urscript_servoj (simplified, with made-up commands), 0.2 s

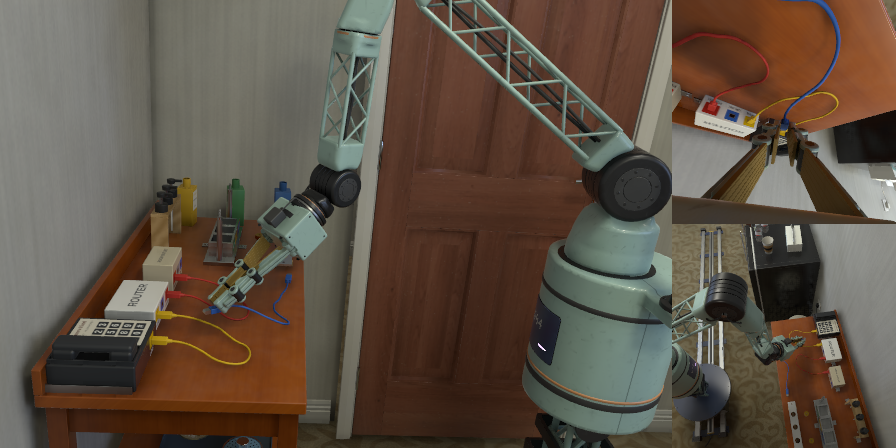R joints 10 49 127 -45 -48 5, 837 46 89, 65 43 -63, -54 84 2, 14. Torso joints 143. Camera 716 1161 652, -8 -94 -33, -100 6 8
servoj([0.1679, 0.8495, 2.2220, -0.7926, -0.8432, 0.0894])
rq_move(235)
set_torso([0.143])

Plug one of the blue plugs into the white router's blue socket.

servoj([0.1144, 0.8590, 2.2344, -0.4452, -0.8477, 0.0236])
rq_move(255)
